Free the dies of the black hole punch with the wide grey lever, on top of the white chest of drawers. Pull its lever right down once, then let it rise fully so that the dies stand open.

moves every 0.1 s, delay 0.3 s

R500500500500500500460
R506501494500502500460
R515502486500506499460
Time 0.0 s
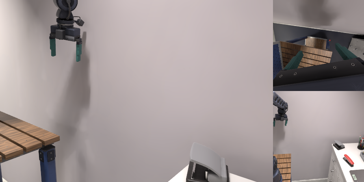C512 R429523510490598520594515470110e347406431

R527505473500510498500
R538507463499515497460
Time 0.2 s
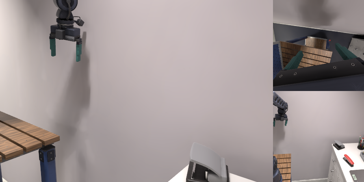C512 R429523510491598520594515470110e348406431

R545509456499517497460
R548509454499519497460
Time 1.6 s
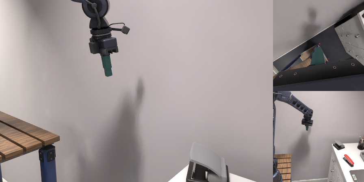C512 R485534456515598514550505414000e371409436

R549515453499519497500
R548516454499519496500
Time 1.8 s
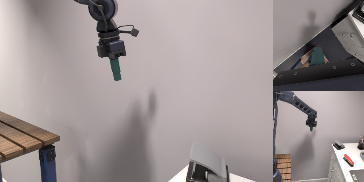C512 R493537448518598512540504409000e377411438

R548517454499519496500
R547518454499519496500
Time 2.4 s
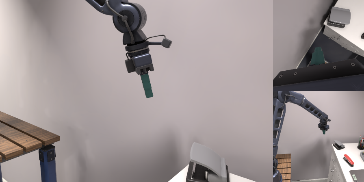C512 R519546423526596503507501400000e400420440

R543528461499518497500e551539531
R537527468499516497500e546539530
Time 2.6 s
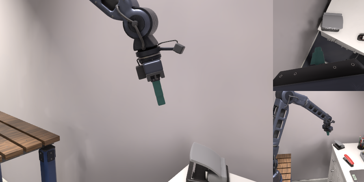C512 R527550415528596500496501400000e409425442

R529524476499513497500e537534525
R521521483499510498500e528528521
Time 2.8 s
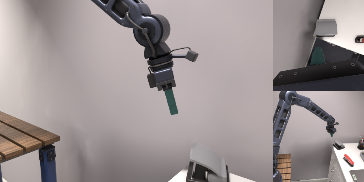C512 R535555408529596496484501401000e418431447

R513515490499506498500e518520516
R507508496499503499500e509511510
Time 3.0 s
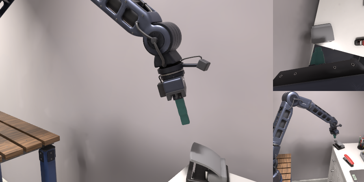C512 R541559403530595493476501403000e426438451

hold
R500500500
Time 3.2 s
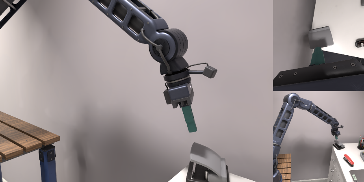C512 R544562401531595491471501404000e430442454

hold
hold
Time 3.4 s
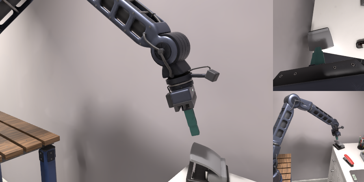C512 R544563401531595491470500404000e430443455

R503504498
R508512494
R511520491
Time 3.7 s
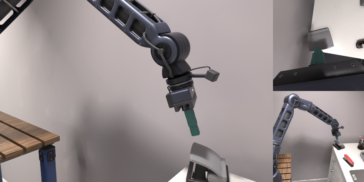C512 R544563401531595490470500404000e430443455

R511524490
R508523493
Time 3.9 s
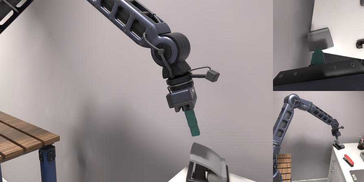C512 R545565400531595490470500404000e432444455

R503521497
R499518500
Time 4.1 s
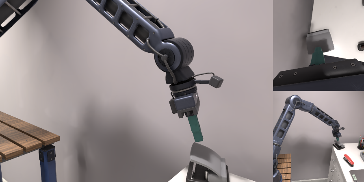C512 R547569398531595490470500405000e435447454

R497515501
R496517501
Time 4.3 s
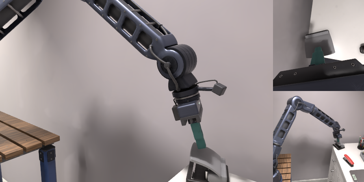C512 R548573397531595491470500404000e437449453

R497517501
R498517501
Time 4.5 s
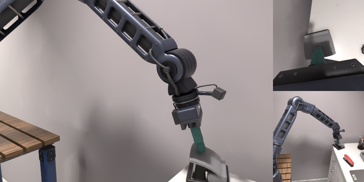C512 R548574397531595490470500404000e438449453

R498516501
R499515500
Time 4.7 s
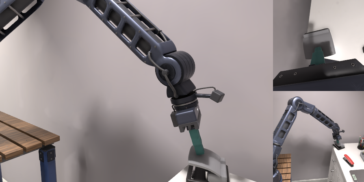C512 R547576398531594491470500404000e438449452

R499515500
R500516500
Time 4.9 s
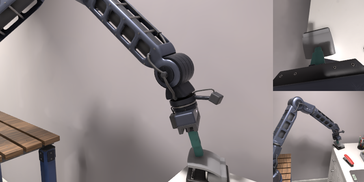C512 R547577398531594490470500404000e438450452

R500517500
R500518500
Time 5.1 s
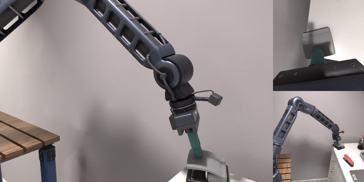C512 R546577398532594490470500404000e438450452

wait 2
R501512500
R502505499
R503498499
R505492498
R505487498
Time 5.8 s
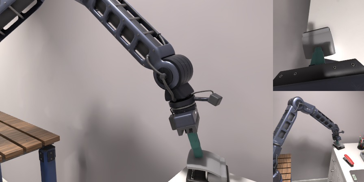C512 R546577398532594490470500404000e438450452

R504483499
R501486499
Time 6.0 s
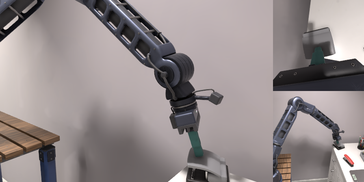C512 R547575398531595491470500404000e438449452

hold
hold
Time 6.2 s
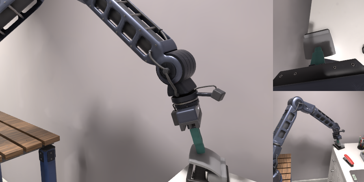C512 R548573397531595491470500404000e437449453

hold
hold
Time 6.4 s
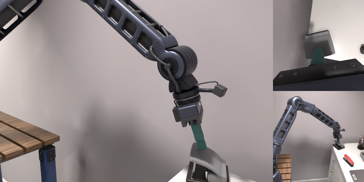C512 R548570397531595490470500404000e436448453

R499488501500500500540
R497475502500500500540
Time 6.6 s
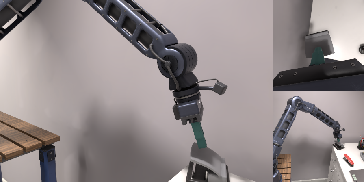C512 R548570397531595490470500404000e436448453

R491462503500500500540
R485458504500500500540
R479458506500500500540
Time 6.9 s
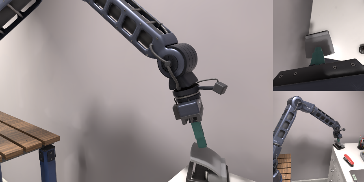C512 R548568397531595490470500404000e435447453

R476463508500500500540
R477470507500500500540
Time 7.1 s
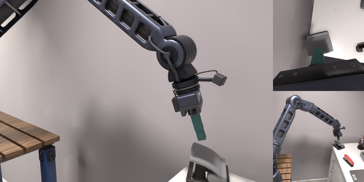C512 R547561398531595490470500404013e430443454

R481477506500500501540
R488487504500500501528
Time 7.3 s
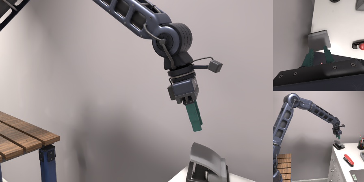C512 R543554399531595490470500404052e425438455

R494494502
hold
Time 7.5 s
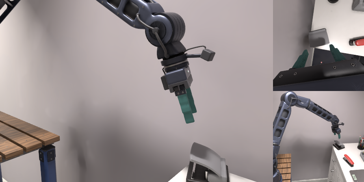C512 R539549400532594491470500404092e420435456

hold
hold
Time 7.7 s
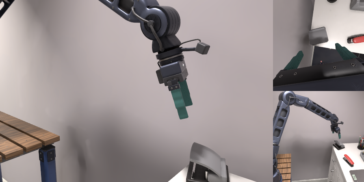C512 R537547401531595491470500404110e419434456

hold
hold
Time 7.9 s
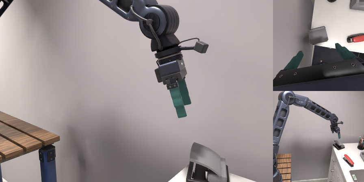C512 R536546401531595491470500404110e418434456

hold
hold
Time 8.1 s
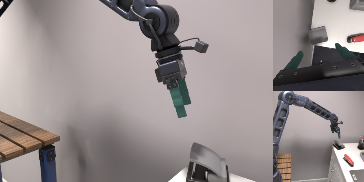C512 R536546401531595491470500404110e418434456

hold
hold
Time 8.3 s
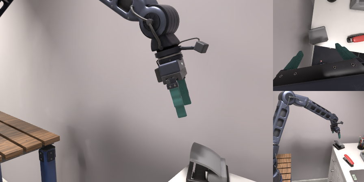C512 R536546401531595491470500404110e418434456

hold
hold
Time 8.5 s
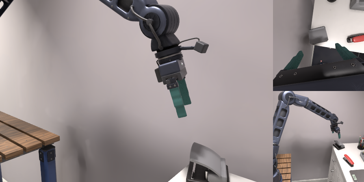C512 R536546401531595491470500404110e418434456

hold
hold
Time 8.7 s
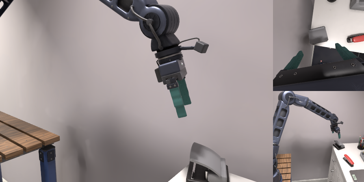C512 R536546401531595491470500404110e418434456

done
